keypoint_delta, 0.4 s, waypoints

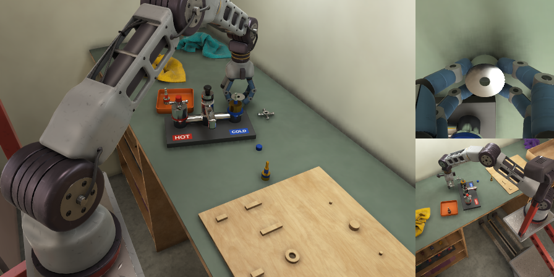R 103 656 1020, 0 100 -1, 99 0 14, 31, tips 19 -23 146, 18 23 146, -18 23 146, -18 -22 146. Base. Camera 690, 0 64 77, 100 1 0

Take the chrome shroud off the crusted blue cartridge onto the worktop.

R500507500515500502485500498t500513496i500481493m500481493r500518494 B500500500
